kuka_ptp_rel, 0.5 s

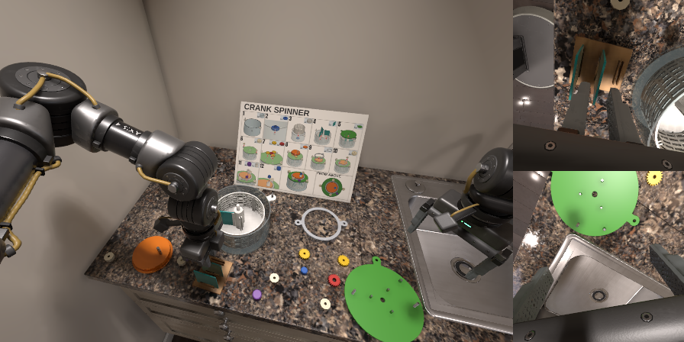R joints 120 47 -126 126 -68 9 -147, 430 -331 213, 0 0 -100, 76 65 0, 110. L joints 96 22 -117 124 -66 -8 89, 404 165 102, 0 0 -100, 99 -17 0, 21. Torso joints 882. Base. Camera 132 10 672, 72 9 -69, 13 -99 0

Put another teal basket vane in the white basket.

R: PTP_REL {A1 0.01, A2 0.04, A3 -0.01, A4 0.05, A5 0.00, A6 -0.03, A7 0.01}
L: PTP_REL {A1 -4.69, A2 -0.54, A3 -1.46, A4 -3.35, A5 1.31, A6 -3.98, A7 -3.04}
